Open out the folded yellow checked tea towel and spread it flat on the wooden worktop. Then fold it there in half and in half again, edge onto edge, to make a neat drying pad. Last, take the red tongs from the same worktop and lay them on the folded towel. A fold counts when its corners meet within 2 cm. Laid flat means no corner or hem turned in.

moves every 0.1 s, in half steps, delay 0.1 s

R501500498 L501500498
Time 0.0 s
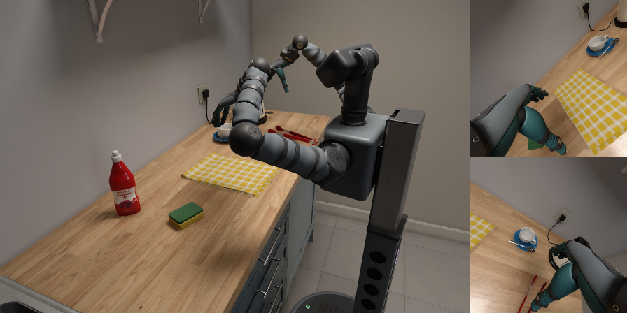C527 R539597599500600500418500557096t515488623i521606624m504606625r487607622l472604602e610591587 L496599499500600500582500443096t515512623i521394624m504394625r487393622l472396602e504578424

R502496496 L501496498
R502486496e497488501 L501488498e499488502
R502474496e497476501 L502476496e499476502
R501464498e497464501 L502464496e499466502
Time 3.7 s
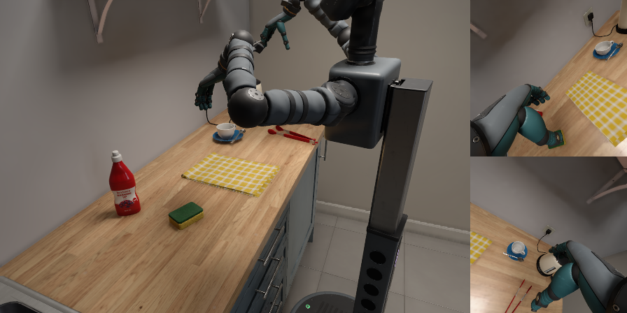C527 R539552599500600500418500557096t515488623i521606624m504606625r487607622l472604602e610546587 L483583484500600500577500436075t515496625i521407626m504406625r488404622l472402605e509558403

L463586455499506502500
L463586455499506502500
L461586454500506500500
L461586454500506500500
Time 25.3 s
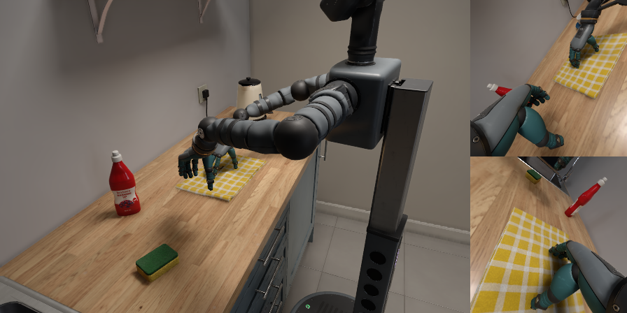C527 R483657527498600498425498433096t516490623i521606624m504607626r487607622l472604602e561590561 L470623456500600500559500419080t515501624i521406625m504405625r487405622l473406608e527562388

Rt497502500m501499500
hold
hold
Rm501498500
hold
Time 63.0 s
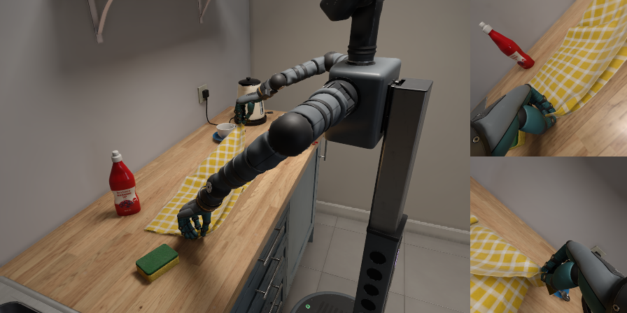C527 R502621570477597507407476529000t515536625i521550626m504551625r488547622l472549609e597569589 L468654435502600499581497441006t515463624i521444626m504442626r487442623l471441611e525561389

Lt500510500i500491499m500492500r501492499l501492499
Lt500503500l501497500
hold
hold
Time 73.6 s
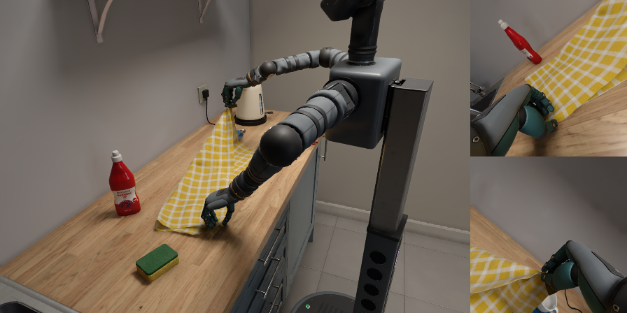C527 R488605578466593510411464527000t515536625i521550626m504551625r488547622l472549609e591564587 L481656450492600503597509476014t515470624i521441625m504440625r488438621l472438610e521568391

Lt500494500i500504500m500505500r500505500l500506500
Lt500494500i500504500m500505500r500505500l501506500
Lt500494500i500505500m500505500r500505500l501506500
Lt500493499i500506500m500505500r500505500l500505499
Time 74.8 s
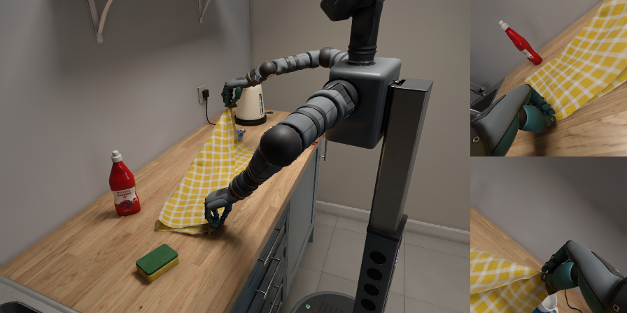C527 R488605578466593510411464527000t515536625i521550626m504551625r488547622l472549609e591564587 L481656450491600503597509476000t515461625i519448626m505450625r488453622l472451609e520568391

hold
Lm500507497
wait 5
L503502499498502499500
L500496500
L495486502500506500500
L486468504500512500500
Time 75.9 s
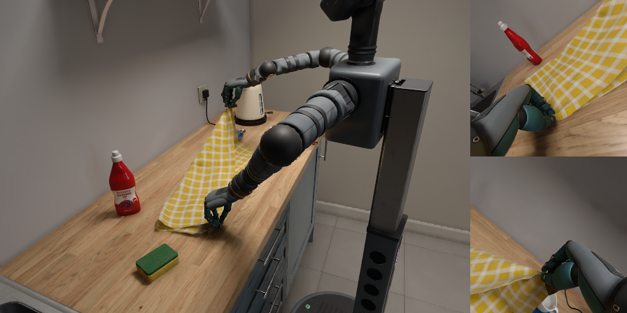C527 R488606578466593510411464527000t515536625i521550626m504551625r488547622l472549609e591564587 L481656450492600502596509475000t515461625i519448626m504450626r488453622l472451609e521568391

L480452507499514502500
L481446510499516502500
L481448510498518499500e516490491
L485460508500514500500e513496493
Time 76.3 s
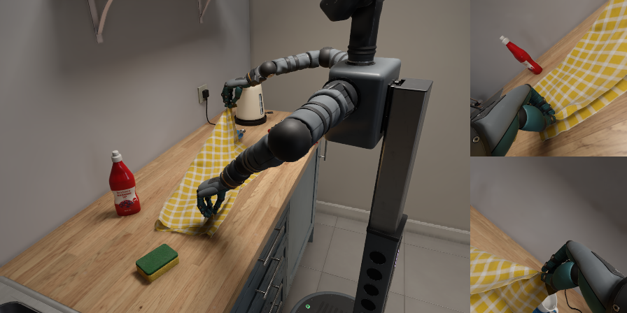C527 R488605578466593510411464527000t515536625i521550626m504551625r488547622l472549609e591564587 L476644452492600503592508462000t514461625i519448626m504450626r488453622l472451609e526563388

L491474504500508500500
hold
L502496501
hold
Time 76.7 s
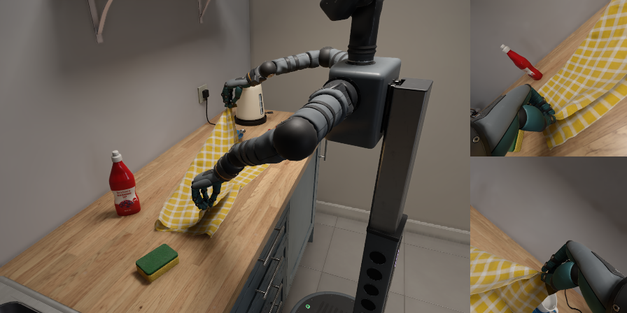C527 R488605578466593510411464527000t515536625i521550626m504551625r488547622l472549609e591563587 L474641452492600503591508459000t514461625i519448626m504450626r488453622l472451609e527563388

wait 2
R503494499501500503500 L498488495501500503500
R503486499 L492474489503500506500
R502472496502500505500 L483450482505500512500
R501460494503498511500 L473428474506498515500
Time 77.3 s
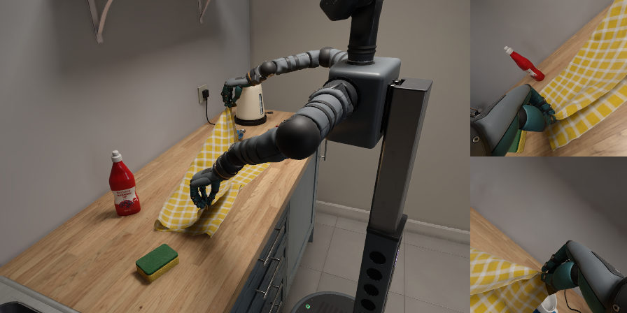C527 R488604578465593511411463527000t515536625i521550626m504551625r488547622l472549609e591563587 L473638451490599504591511459000t514461625i519448626m504450626r488453622l472451609e529561387

R501454494504498514500 L467414468508498518500
R501452494504498514500 L465408468510500519500
R498450495502498513500 L461404467509500521500
R498448495502498513500 L461404467507498520500
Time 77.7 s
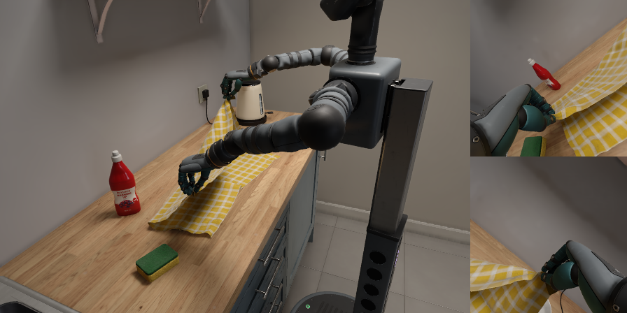C527 R487595576457589513414455525000t515536625i521550626m504551625r488547622l472549609e593562588 L465621445478597510589524461000t514461625i519448626m504450626r488453622l472451609e539555383

R495446497504498514500 L458404473507498520500
R491444500504498514500 L457404479509498521500
R486440504505498516500e493484496 L454406489512500525500
R483438507505500521500e493488496 L452406497513500527500
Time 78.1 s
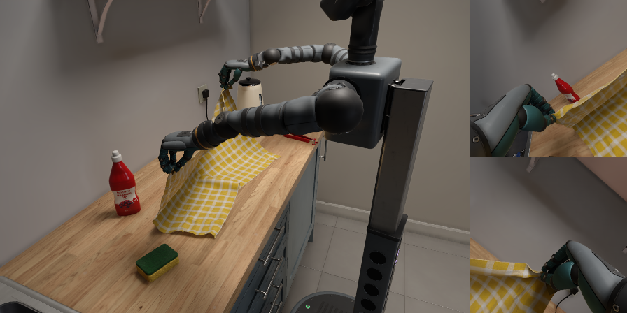C527 R485583576448584514419446522000t515536625i521550626m504551625r488547622l472549609e593560588 L454599439463592515584540464000t514461625i519448626m504450626r488453622l472451609e544548384

R479438509506500522500 L450408505511500526500
R475434512506500522500 L449408511511500526500
R472432514505500521500 L448410513513500527500
R472434514505500521500 L447410514512500529500
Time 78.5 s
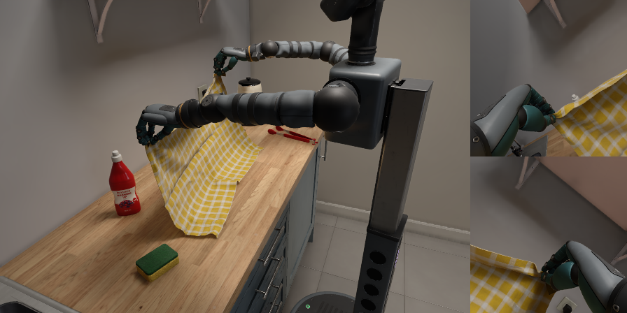C527 R478567578434573518429432519000t515536625i521550626m504551625r488547622l472549609e590557586 L440576441444579524573561469000t514461625i519448626m504450626r488453622l472451609e540550384

R471434516506500522500 L446412516512500529500
R465436518505500523500 L443414517513498530500
R455440521505500523500e456498481 L435420519512498529500
R444446524506500522500e446498473 L429430523509500525500
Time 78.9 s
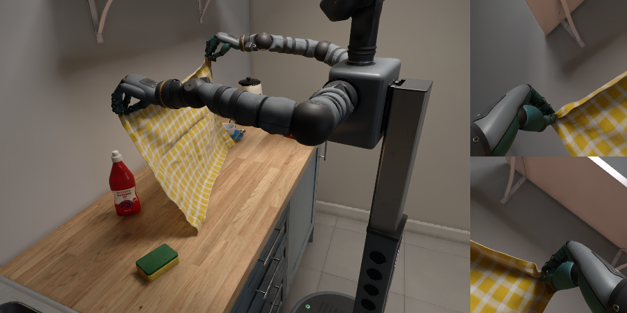C527 R469552582423561520441421516000t515536625i521550626m504551625r488547622l472549609e583557583 L427557444429563530558578476000t514461625i519448626m504450626r488453622l472451609e528558388

R439458524506500522500e436508467 L430452524509500521500
R440472522506502519500 L438470521508500518500
R456486517504502514500 L457482516505500512500
R478498511 L476494510503500506500
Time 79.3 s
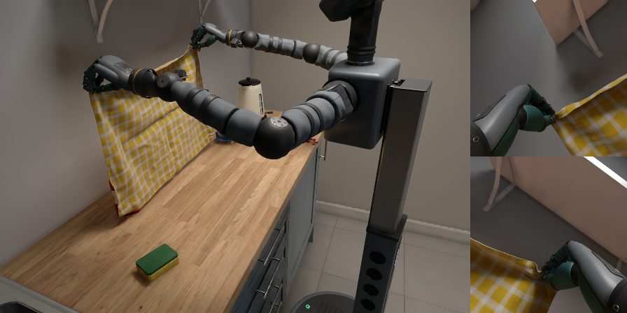C527 R456544586416550522452413513000t515536625i521550626m504550625r488547622l472549609e574558578 L412548449421552534547586480000t514461625i519448626m504450626r488453622l472451609e516565395

R497508505 L495504504501498503500
R509516500500500500500 L507516499
R517520498 L515520497498500499500
R523516495499500497500 L521520495497500496500
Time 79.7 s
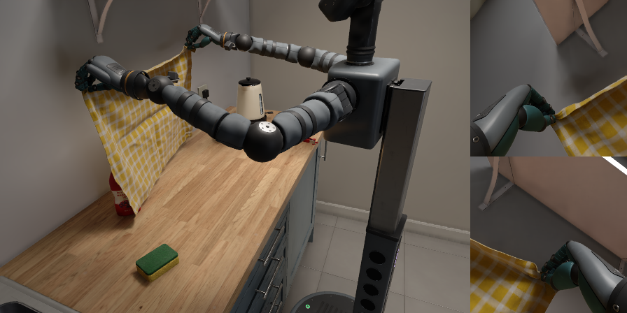C527 R453546587415548523454412512000t515536625i521550626m504550625r488547622l472549609e571561576 L408549450420549534546587481000t514461625i519448626m504450626r488453622l472451609e513568397

R535520490498500492500 L534522491497500494500
R549524486497500489500 L549524486497500489500
R558524481496500486500 L557526483495500488500
R561528481496500486500 L561528483493500487500
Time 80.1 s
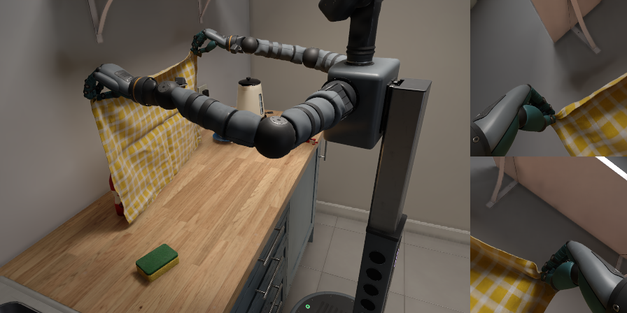C527 R459551585418552522450415514000t515536625i521550626m504550625r488547622l472549609e577562581 L414554448423554533550584479000t514461625i519448626m504450626r488453622l472451609e520562392

R566534479495500484500 L565536481494500485500
R569544478494500481500e550490520 L566544479493500483500e554476477
R567550477494498481500e550490518 L563550480492502482500
R566556479494496478500 L563554480491504479500
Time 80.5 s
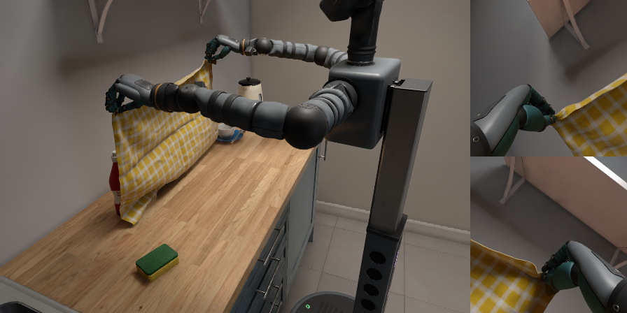C527 R473559581425562520440422517000t515536625i521550626m504550625r488547622l472549609e588561586 L428562443429564530559577475000t514461625i519448626m504450626r488453622l472451609e532556386

R568564480492492473500 L563562480489506474500
R569572478491490470500 L565570481487508470500
R569576478489490469500 L567574482484508471500
R569578478491490470500 L566576479486506472500
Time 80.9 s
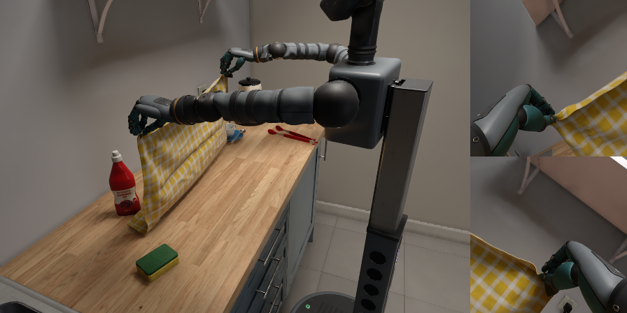C527 R488573575437576513426436517000t515536625i521550626m504551625r488547622l472549609e600561589 L442576438443578527571563467000t514461625i519448626m504450626r488453622l472451609e544544385

R569578478493490476500 L564576478490506476500
R570580476493492480500 L566578479492504482500
R570580476492492482500e543516501 L567578477490504485500
R569582478492492482500e546510500 L567578477490504485500
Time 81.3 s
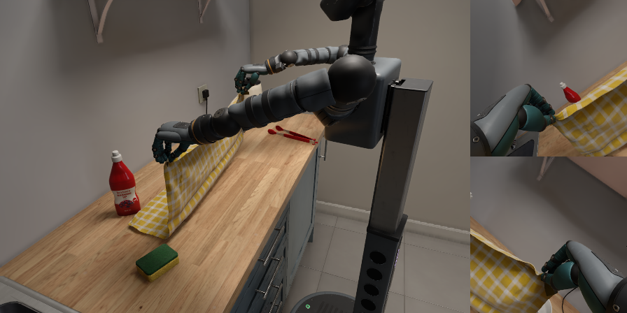C527 R503591570452587504414452515000t515536625i521550626m504551625r488547622l472549609e611563590 L456594434459589521579546459000t514460625i519448626m504450626r488453622l472451609e550537387

R569582478493494483500 L566578479492502485500
R567580477493494483500 L566578479492502485500
R567582477493492483500 L564578478490502485500
R569582478493492483500 L566578479490504485500
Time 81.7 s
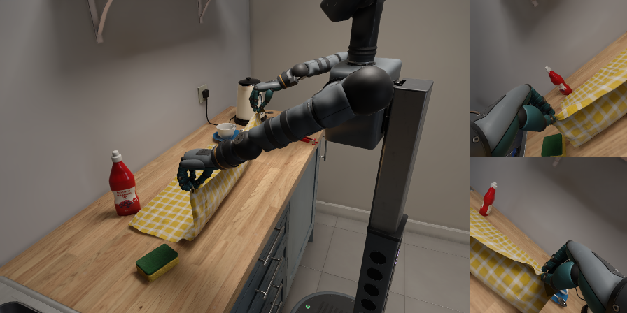C527 R519609565464593497408464513000t515536625i521550626m504551625r488547622l472549609e620567590 L471612429469594517582535455000t514460625i519448626m504450626r488453622l472451609e556541385

R568582480493492483500 L566578479492504485500
R567582477493492483500 L566578479492502485500
R567580477494492481500 L563576480490502485500
R563576480494494481500 L559572480490504485500
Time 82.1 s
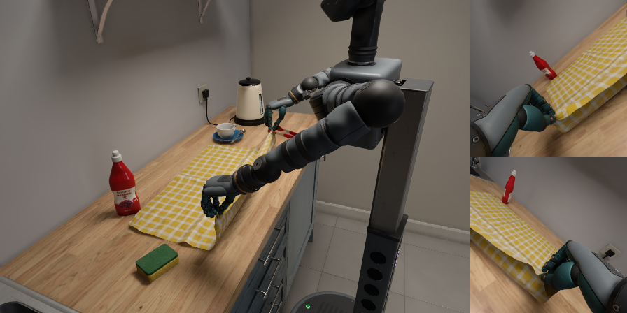C527 R534628560476597491403477509000t515536625i521550626m504551625r488547622l472549609e629571588 L486629424480597511585523452000t514460625i519448626m504450626r488453622l472451609e561547382

R552564483494494485500 L551562482493502487500
R543552487497494489500 L543550484495502488500
R539546487499496490500 L537544486494500490500
R538544489499496490500 L534542487493500492500
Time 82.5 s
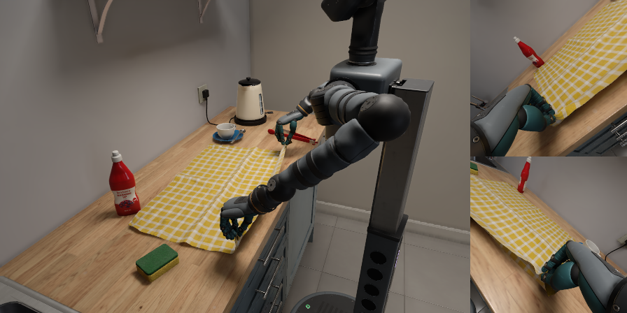C527 R546642556488598486401488504000t515536625i521550626m504551625r488547622l472549609e633574587 L497643420490599506585512449000t514460625i519448626m504450626r488453622l472451609e562552381

R538542489499496488500 L533540489496500491500
R538542489499496488500 L532538488494500490500
R530534491499496490500e499500502 L526532489495500493500
R522524494497496494500e493498501 L520524493497500494500
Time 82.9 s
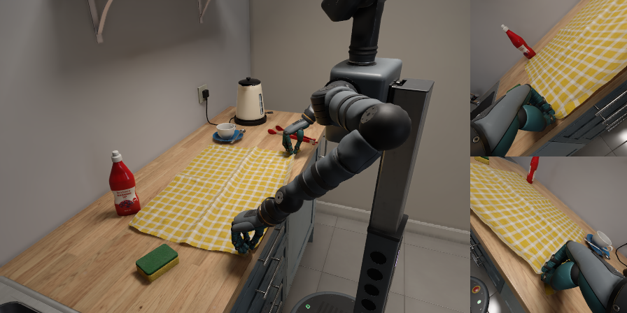C527 R555653553497599485400498501000t515536625i521550626m504551625r488547622l472549609e634575586 L505654417498600501586503449000t514460625i519447626m504450626r488453622l472451609e563557380

R511512497499498497500 L512512495
hold
hold
hold
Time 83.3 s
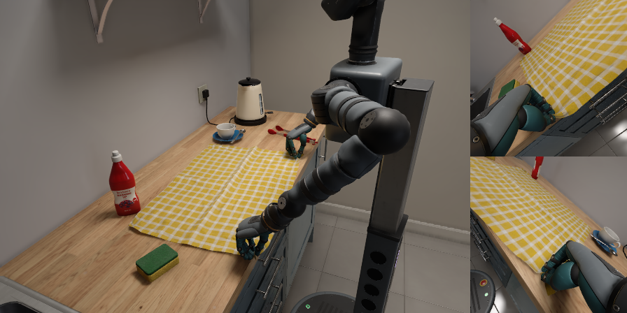C527 R557656552500599484400500500000t515536625i521550626m504551625r488547622l472549609e634575586 L507656416500600500586500449000t514460625i519447626m504450626r488453622l472451609e563557380

hold
hold
R501498498
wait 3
Rt502519494i499492497m501498499r500502500l499502500 Lt503480491i501512495m500504497r500498500l500498501
Rt501505497i500505500m500509500r500508500l498510501 Lt502496497i502499499m500493499r500491500l498490502
Rt500489499i500517501m500520501r499523500l499522501 Lt501514499i502484500m500485500r499480502l499480501
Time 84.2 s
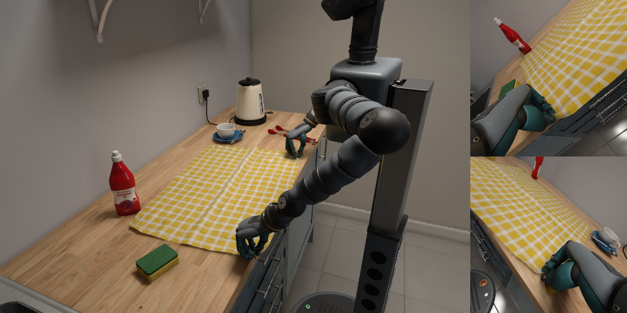C527 R557655552500599484400500500000t515536625i521551626m504551625r488548622l472550609e633575586 L507656416500600500586500449000t515460625i520447626m504449625r488452621l472450609e563557380

Rt500483499i500522501m500516500r499525500l501523500 Lt500521500i500479500m500481500r500479500l500479500
Rt500482500i500521498m500515500r500518500l501514499 Lt500522500i500481499m500485500r501486499
Rt500490500i500511498r501508499l502508499 Lt499511500i500491499m500489500r501491499l501491499
Rl501504499 Lr500494500l501495499
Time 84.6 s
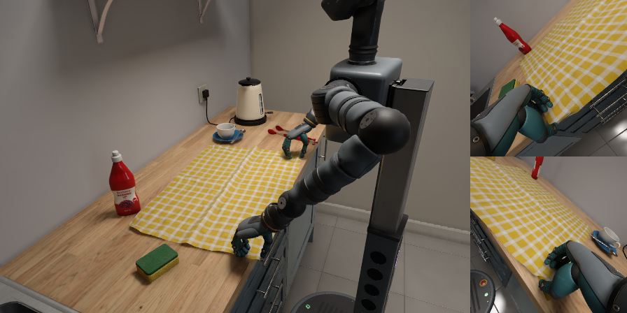C527 R557655552500599484400500500036t515521624i521572626m504571625r487573622l472573610e633575586 L507656416500600500586500449036t515480624i521427625m504430625r488431621l471428610e563557380

hold
Rr500501500
hold
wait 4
R503494499 L503492499
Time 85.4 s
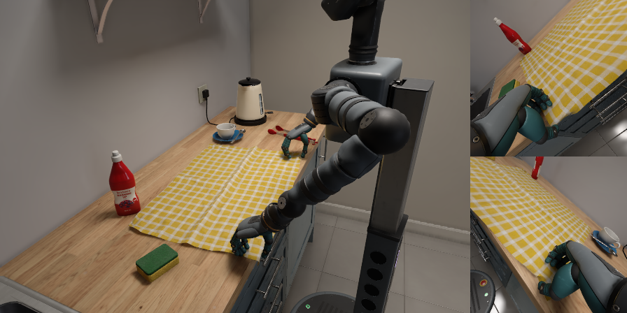C527 R557655552500599484400500500040t515519624i521574625m504574625r488575621l473577609e633575586 L507656416500600500586500449041t515481624i521426625m504425625r488426622l472424609e563557380

R505480498 L504480500
R503458499 L504458500
R499432502 L501432503
R475432509503506499500 L478432515500496500500
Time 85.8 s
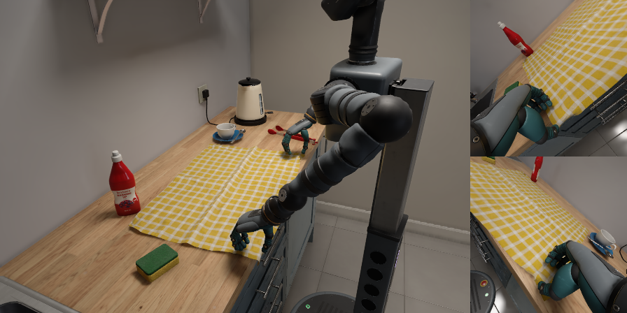C527 R557646552500599485400500500040t515519624i521574625m504574625r488575621l473577609e637572585 L507647416500600500586500449041t515481624i521426625m504425625r488426622l472424609e563547382

R436458518507516499500 L442456535500492500500
R404480525509520500500 L417480548502488501500
R392490530509522500500 L405490553501486503500
R392494530511522501500e395504514 L406492551501486503500
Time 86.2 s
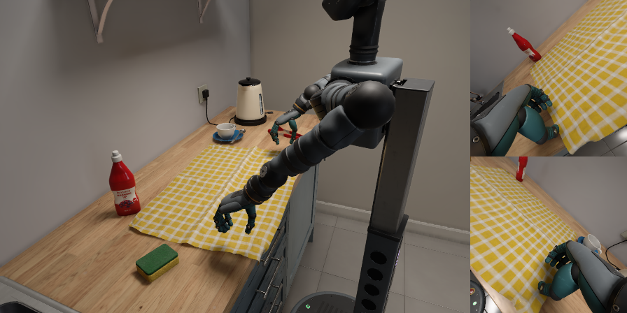C527 R542640557499599490401500511040t515519624i521574625m504574625r488575621l473577609e626572589 L494641424499600501589501455041t515481624i521426625m504425625r488426622l472424609e555546383

R398494529511520501500e392500503 L411494552501488503500
R405494528511520501500 L417494548501488503500
R412494528509520500500 L421492546501490503500
R430496521507514499500 L437492536499492502500
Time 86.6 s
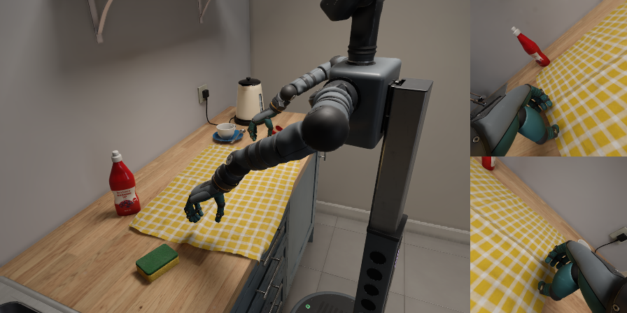C527 R519639563498600497404499527040t515519624i521574625m504574625r488575621l473577609e604573590 L474640435499600501593502463041t515481624i521426625m504425625r488426622l472424609e539556383

R454498514506510501500 L459494525499494502500
R477498508 L481496515501496503500
hold
hold
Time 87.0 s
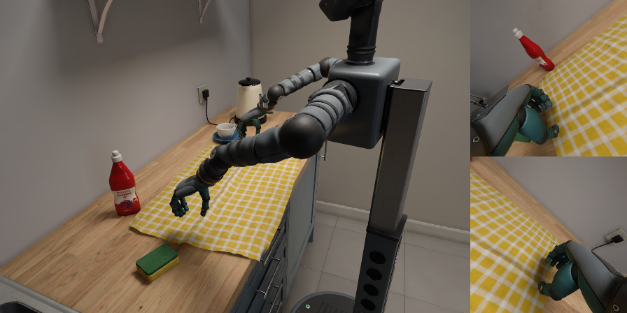C527 R509639566498600501406498533040t515519624i521574625m504574625r488575621l473577609e593574587 L465639440498600501594502467041t515481624i521426625m504425625r488426622l472424609e530561386

hold
hold
R502500501
hold
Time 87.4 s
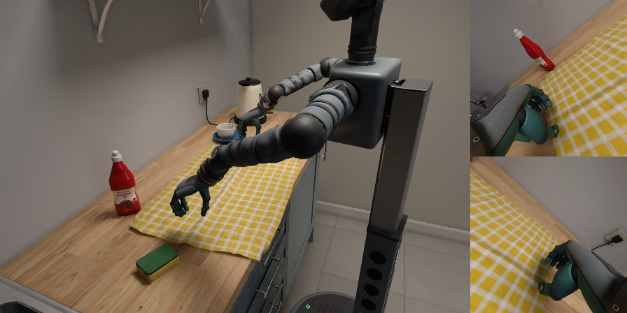C527 R509639566498600501406498533040t515519624i521574625m504574625r488575621l473577609e593574587 L465639440498600501594503467041t515481624i521426625m504425625r488426622l472424609e530561386

R504500502
hold
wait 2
L489502503500498500500
L476508507500494500500
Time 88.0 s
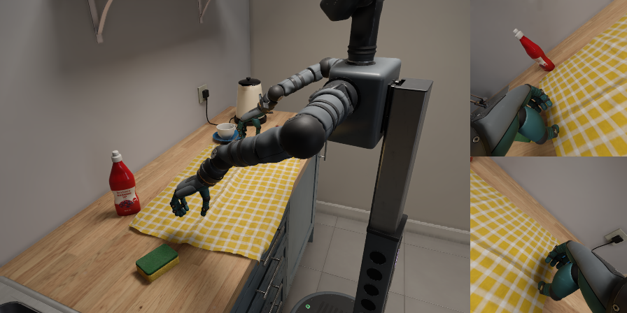C527 R509639566498600501406498533040t515519624i521574625m504574625r488575621l473577609e593574587 L465639440498600501594503467041t515481624i521426625m504425625r488426622l472424609e530561386

L452516513498490499500
L430524516498486499500
L415528522501482498500
L407530525500480500500
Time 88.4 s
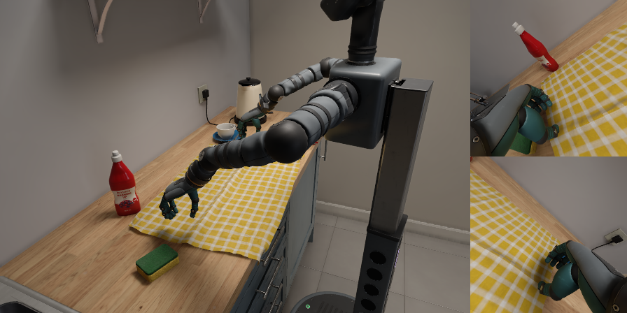C527 R509639566498600501406498533040t515519624i521574625m504574625r488575621l473577609e593574587 L454643442499600500596501474041t515481624i521426625m504425625r488426622l472424609e521566391

L407530525498480499500
L411530522498480499500
L427532517499486502500
L447534514
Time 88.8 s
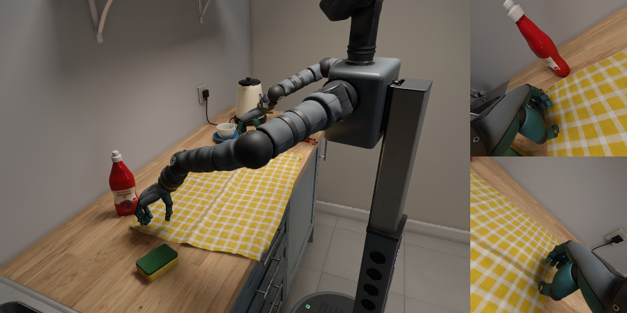C527 R509639566498600501406498533040t515519624i521574625m504574625r488575621l473577609e593574587 L434650447501600500599499488041t515481624i521426625m504425625r488426622l472424609e507576405

L460528510499498502500
L468516508
L471506507
L474500506
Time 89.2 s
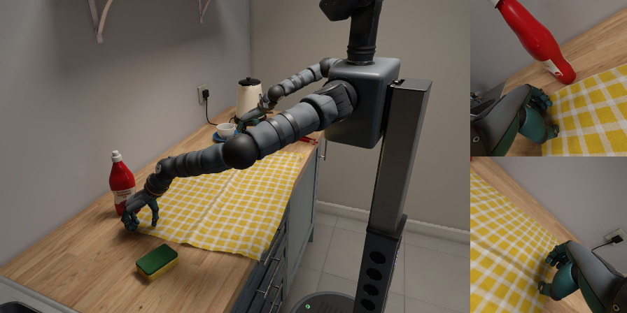C527 R509639566498600501406498533040t515519624i521574625m504574625r488575621l473577609e593574587 L423656450501600499600499491041t515481624i521426625m504425625r488426622l472424609e501581415

L474498506
L476498507
L476494507
L477486508
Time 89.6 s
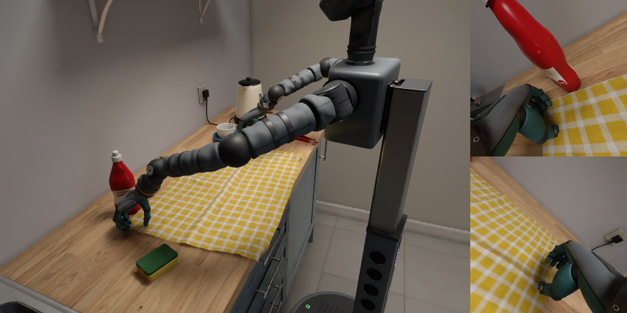C527 R509639566498600501406498533040t515519624i521574625m504574625r488575621l473577609e593574587 L417657451500600499600500491040t515481624i521426625m504425625r488426622l472424609e498584422

L484468505
L497450501
L530450491499504497500e506466460
L564460487499510493500
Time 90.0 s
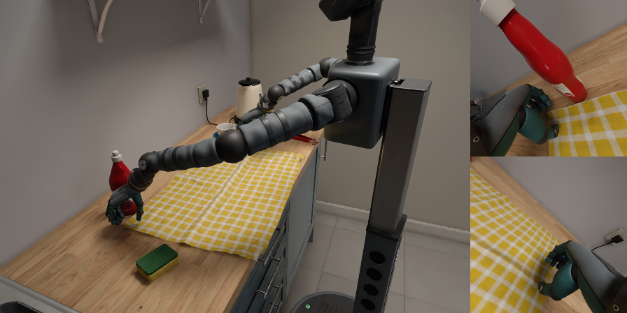C527 R509639566498600501406498533040t515519624i521574625m504574625r488575621l473577609e593574587 L412651452500600499600500491040t515481624i521426625m504425625r488426622l472424609e497582425

L590472481499512490500
L603476478497514489500
L607480478498516487500
L607480478498516487500
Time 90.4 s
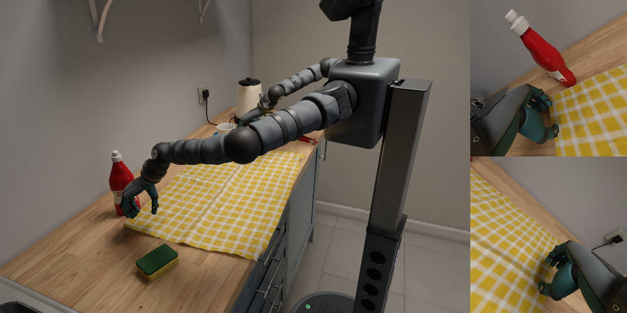C527 R509639566498600501406498533040t515519624i521574625m504574625r488575621l473577609e593574587 L429644448506600498598494483040t515481624i521426625m504425625r488426622l472424609e504575408

L605480478498516487500
L604478479498516487500
L599480481498514487500
L587484481497512489500
